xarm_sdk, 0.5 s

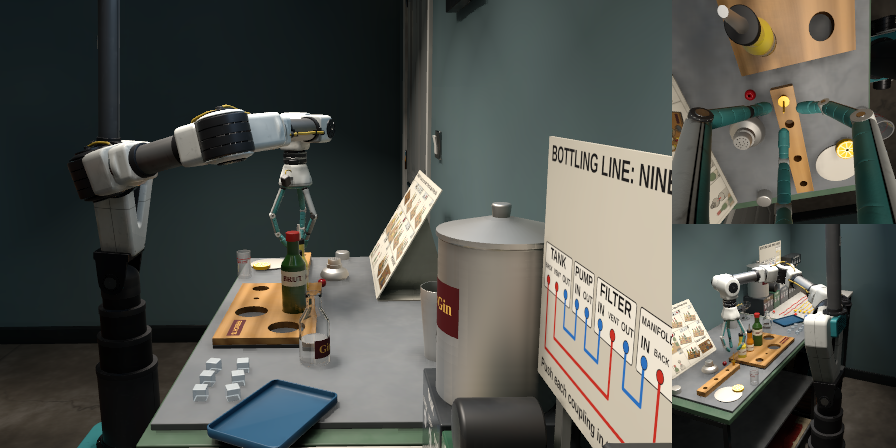R 485 -43 125, -1 0 -100, -74 67 0, 35, tips 0 -24 199, 21 12 199, -20 11 200. Base. Camera 616 -1605 481, -2 98 -19, 100 2 -2
arm.set_servo_cartesian([484.8, -42.7, 125.3, 180.0, -0.4, -132.4])
arm.set_gripper_position(170)
arm.move_thumb(0.0, -24.1, 199.3)
arm.move_index(21.1, 12.3, 199.3)
arm.move_middle(-20.1, 11.4, 199.7)
base.move(0.0, 0.0, 0.0)

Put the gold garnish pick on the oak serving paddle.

arm.set_servo_cartesian([484.7, -43.6, 65.7, 180.0, -0.4, -132.4])
arm.set_gripper_position(113)
arm.move_thumb(0.0, -19.3, 199.0)
arm.move_index(16.6, 9.7, 199.0)
arm.move_middle(-15.7, 9.7, 199.0)
base.move(-0.1, 0.1, 0.0)
